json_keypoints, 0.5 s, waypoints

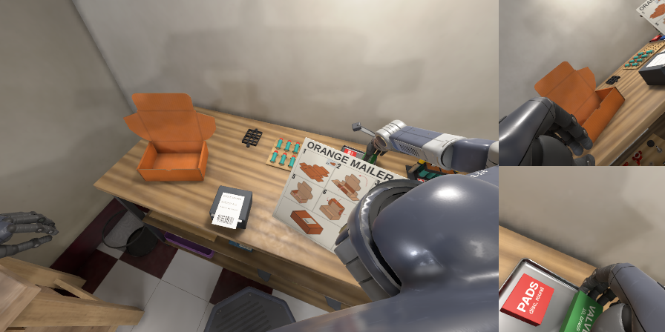R 375 -713 48, 0 0 -100, 43 -90 0, 65, tips 16 8 124, 21 87 125, 4 87 125, -13 88 122, -27 83 109. L 466 334 177, 24 -44 -87, -42 76 -50, 5, tips 15 -37 124, 21 -57 125, 4 -57 125, -12 -58 122, -28 -59 109. Base. Head -26 50. Camera 102 -34 645, 57 -28 -77, -44 -90 0
{"right": {"points": [375.7, -712.8, 167.6, 357.1, -675.1, 47.5, 393.7, -751.4, 47.6], "thumb": [15.7, 7.6, 124.4], "index": [21.1, 87.3, 125.3], "middle": [3.9, 87.4, 125.0], "ring": [-12.9, 87.5, 121.7], "little": [-27.3, 83.4, 109.4]}, "left": {"points": [437.1, 386.6, 280.7, 460.4, 343.2, 170.5, 470.8, 324.1, 183.1], "thumb": [14.7, -36.7, 124.0], "index": [20.6, -56.7, 125.4], "middle": [4.2, -57.0, 125.3], "ring": [-12.0, -57.8, 122.0], "little": [-27.5, -59.4, 109.3]}, "base": [0.0, 0.0, 0.000], "head": [-0.450, 0.881]}

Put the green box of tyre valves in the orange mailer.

{"right": {"points": [409.2, -678.9, 244.9, 390.2, -649.9, 124.9, 428.3, -708.2, 124.9], "thumb": [15.2, 22.6, 123.4], "index": [21.1, 78.5, 125.3], "middle": [3.9, 82.6, 124.3], "ring": [-12.7, 85.8, 121.7], "little": [-27.4, 83.4, 109.4]}, "left": {"points": [436.9, 387.0, 280.6, 460.1, 343.6, 170.4, 470.7, 324.4, 183.1], "thumb": [14.7, -36.4, 124.1], "index": [20.6, -56.9, 125.5], "middle": [4.2, -57.1, 125.4], "little": [-27.4, -60.0, 109.4]}, "base": [0.0, 0.1, 0.000], "head": [-0.448, 0.882]}
